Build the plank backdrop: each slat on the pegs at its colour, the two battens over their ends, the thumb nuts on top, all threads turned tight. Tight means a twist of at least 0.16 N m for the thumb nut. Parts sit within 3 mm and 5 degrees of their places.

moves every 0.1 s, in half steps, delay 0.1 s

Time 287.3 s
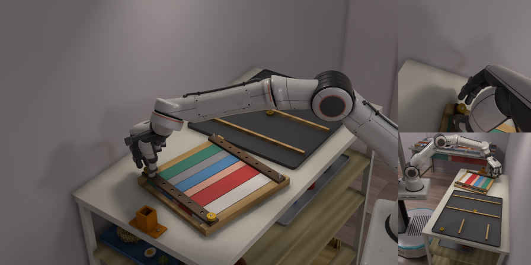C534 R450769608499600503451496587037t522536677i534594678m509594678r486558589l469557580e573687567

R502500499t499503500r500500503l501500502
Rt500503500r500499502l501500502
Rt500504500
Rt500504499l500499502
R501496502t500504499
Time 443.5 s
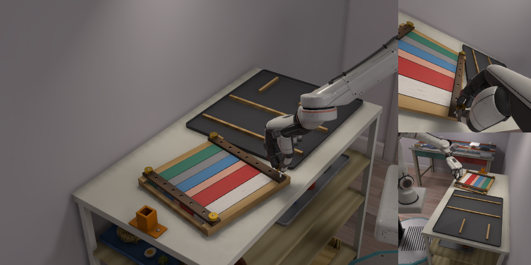C534 R547762598501600500452500588009t522552676i533580677m508585678r486561579l469559572e659658600

R502498504500454500500
R502498504500452500500
R503498501499452503500
R503500501498452501500
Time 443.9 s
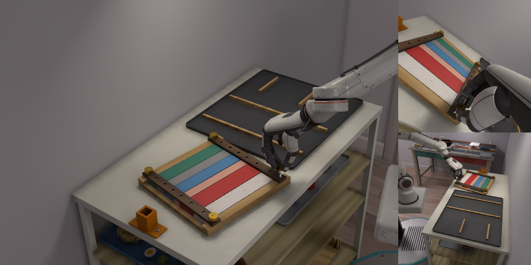C534 R548762599501600501423501564009t522552676i533580677m508585678r486561579l469559572e670658602

R503500501498454501500
R502498504498456501500
R502498504498458501500
R501498502498462501500
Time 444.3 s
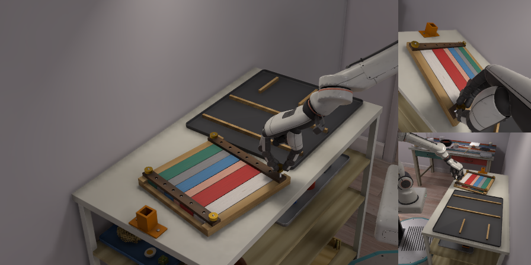C534 R548762599501600500406501533009t522552676i533580677m508585678r486561579l469559572e677660601

R501500502498466501500
R501500502498466501500
R501500502498466501500
R500498500498468501500
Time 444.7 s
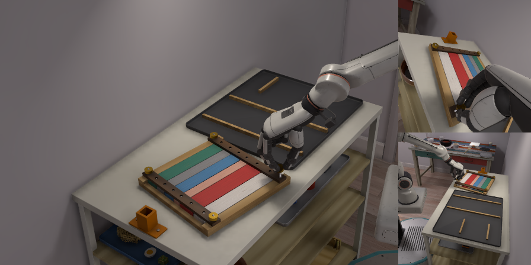C534 R548762599501600501400501505009t522552676i533580677m508585678r486561579l469559572e677660599

R500500500498468501500
R500500500498464501500
R500500500497462499500
R500498500497458499500
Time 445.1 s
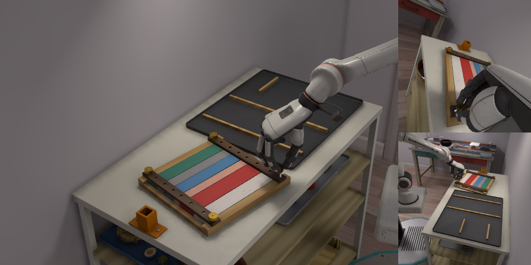C534 R548762599500600501402500479009t522552676i533580677m508585678r486561579l469559572e674659597

R500498500498454501500t498508498m500491496
R500500500498452501500
R501500502497452499500
R501500502497452499500
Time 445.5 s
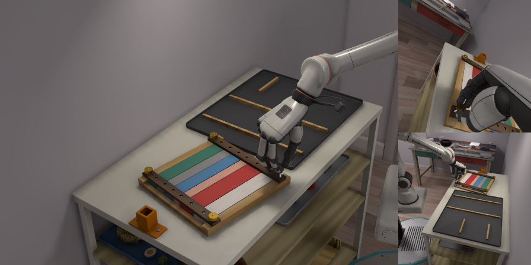C534 R548763599499600501415500447010t521551676i533579677m508585678r486561579l469559572e666658597

R501500502499452498500
R501502502499450498500
R501502502499452498500t500510497
R501502502498452496500
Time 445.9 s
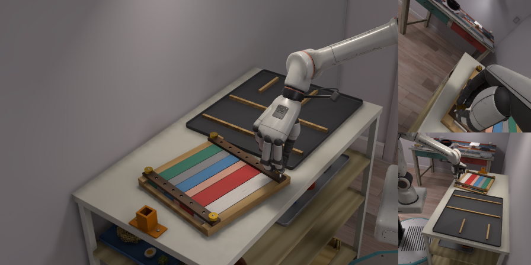C534 R548763599499600501440500420010t521551676i533579676m508585678r486561579l469559572e655658601

R501500502498452496500
R501502502499452498500
R503502501499452498500
R503502501501454497500
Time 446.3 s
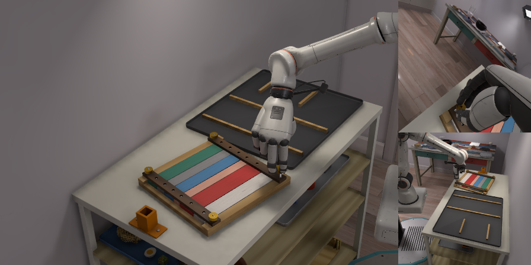C534 R547763599499600500474500404010t521551676i533579677m508585678r486561579l469559572e643659604

R501500502501456497500
R501500502498462496500
R503502501498474496500
R503502501501486497500
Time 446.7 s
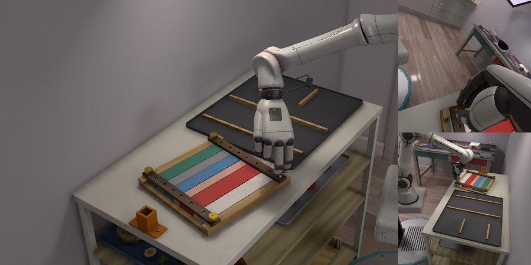C534 R547763599499600500507500400010t521551676i533579677m508585678r486561579l469559572e634661606

R503500501501494497500
hold
hold
R486500502500500496500
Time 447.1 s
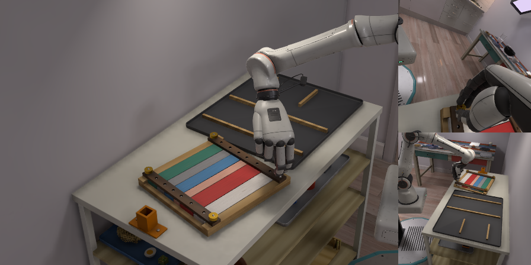C534 R547764599500600500514500401010t521551676i533579676m508585678r486561579l469559572e631662607

R467500505500500494500
R457500505497502493500
R455498506497502493500t500505499i500498500m500493497
R453498506497500493500t500506498
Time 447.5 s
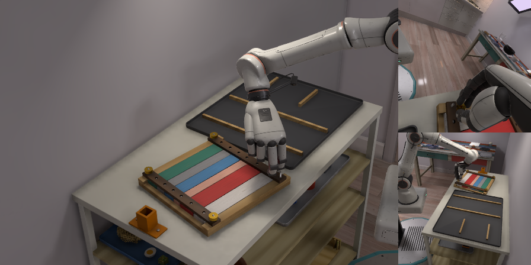C534 R541764600504600499513498401010t521551676i533579677m508585678r486561579l469559572e624665609

R450498505497500493500t499505498
R450500505497500493500t499507497m500492496
R452498504497500493500t500509497i499498499
R455498506497500493500t500510497i499497499m500491496
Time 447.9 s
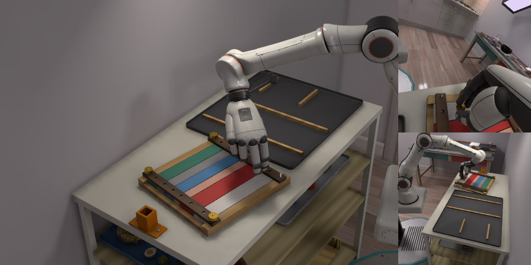C534 R530764601511599496513495401010t521550676i533578677m509585678r486561579l469559572e610673611

R453498506495502493500
R457500505497502493500
R461504505498500494500
R469514504498500496500
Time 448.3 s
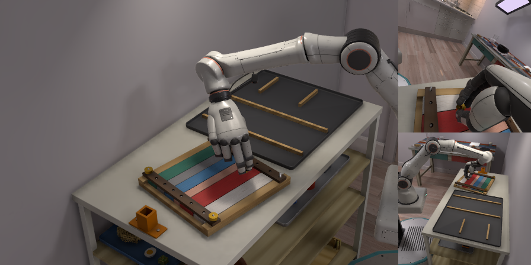C534 R520764602518598493512491401010t521551676i533578677m509585678r486561579l469559572e598683614

R480522504
R490524502
R498522501
R503516501
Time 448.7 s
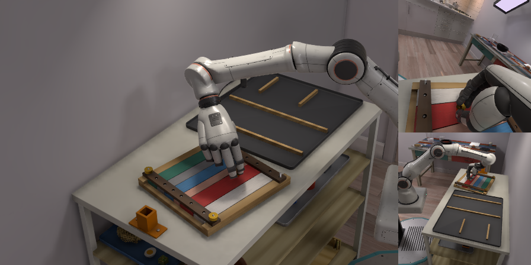C534 R515768602520598493512490401010t521551676i533578677m509585678r486561579l469559572e592689615

R503510501
R503504501
hold
hold
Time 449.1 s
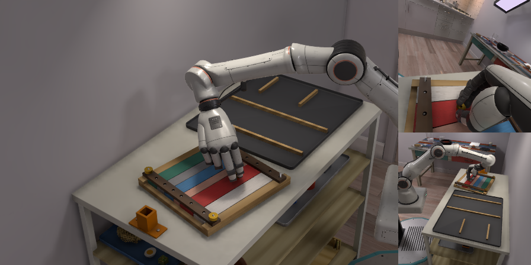C534 R515771602520598493511490401010t521551676i533578677m509585678r486561579l469559572e592690615

R503506501t500505499i500498499m500495498
Rt499500500i500499500m500499500
Rt500499500i500501500m500501500
R505504502t500499500i500502500m500502500
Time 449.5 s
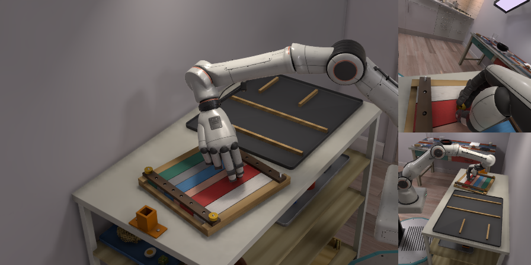C534 R515771602520598493511490401010t521550676i533578677m509585678r486561579l469559572e592690616

Rt500498500i500503500m500503500
Rt500497500i500504500m500503500
Rt500491500i500513501m500507500r500498505l501498505
Rt500489501i500515501m500507500l500498505
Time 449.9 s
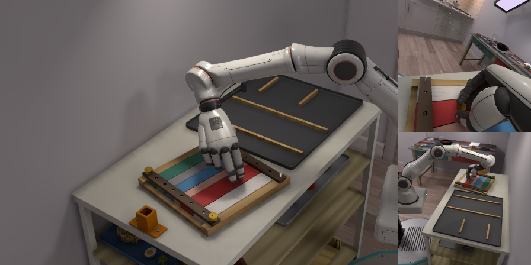C534 R515771602520598493511490401016t521548676i533582677m509589678r486561579l469559572e592690616

Rt500488501i500510501m500504500r500498509l501497508
Rt500490501i501502500m500499500r500498507l500499505
Rt500492501i501498500r500500505l500500504
Rt500492501m500499500r500500503l501500502
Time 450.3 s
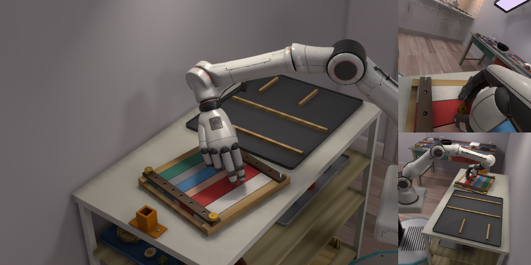C534 R515771602520598493512490401033t522540675i534594678m509594678r486558590l469556581e592689615

Rt500492502r500500503l501499503
Rl501500502
Rr500499502l500500502
Rt499493502
hold
R502494504
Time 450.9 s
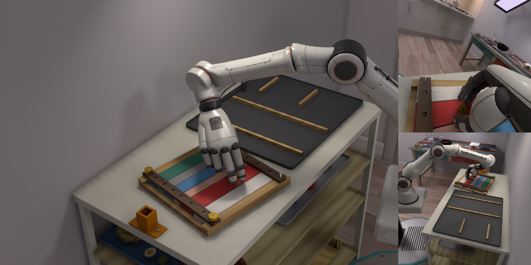C534 R515771602520598493512490401033t522539677i534593678m509593678r486557594l469556584e592689615

R502482504
R503476503500500504500
R508478499504500509500t500505499
R510484498506500515500t500507499
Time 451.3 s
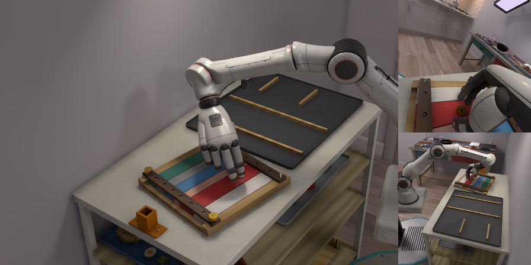C534 R515768603518598493512491401039t521532678i534593678m509593678r486557594l469556585e593688615

R512488497509500522500
R513492499509500522500
R510494498506500515500
R504498500504500509500
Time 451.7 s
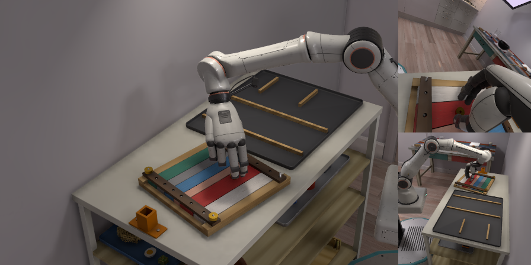C534 R516766602504600499512499401033t521539677i534593678m509593678r486557594l469556585e602679612

R503498501
hold
hold
hold
R497506503498498501500
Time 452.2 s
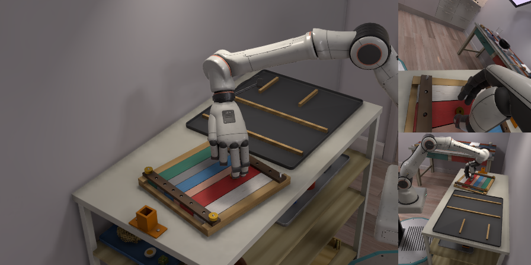C534 R516766602500600501512501401033t521539677i534593678m509593678r486557594l469556585e605676612

R493514503
R493518503498500501500
R498516501
R501514502
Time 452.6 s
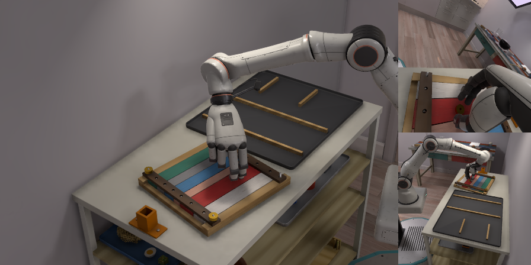C534 R514769603500600500513500401033t521539677i534593678m509593678r486557594l469556585e603678612

R503512501
R503506501
hold
hold
